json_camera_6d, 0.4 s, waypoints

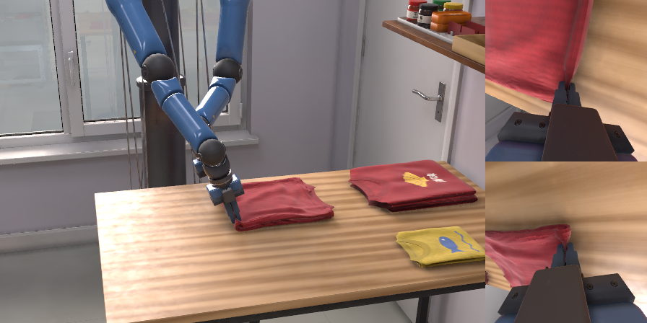R -23 164 1964, 28 85 45, -92 37 -13, 7. L -74 94 2128, 30 88 36, -92 37 -14, 7. Base. Camera 944, 1 -92 -39
{"right": {"position": [-0.023, 0.164, 1.964], "rotation": [0.278, 0.377, -0.883, -0.918, 0.374, -0.130], "gripper": 0.007}, "left": {"position": [-0.074, 0.094, 2.128], "rotation": [0.255, 0.294, -0.921, -0.919, 0.369, -0.137], "gripper": 0.007}, "base": [0.000, 0.000, 0.000]}

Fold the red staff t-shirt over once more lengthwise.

{"right": {"position": [-0.023, 0.164, 1.965], "rotation": [0.280, 0.381, -0.881, -0.919, 0.371, -0.131], "gripper": 0.004}, "left": {"position": [-0.073, 0.094, 2.129], "rotation": [0.255, 0.297, -0.920, -0.920, 0.368, -0.136], "gripper": 0.004}, "base": [0.000, 0.000, 0.000]}
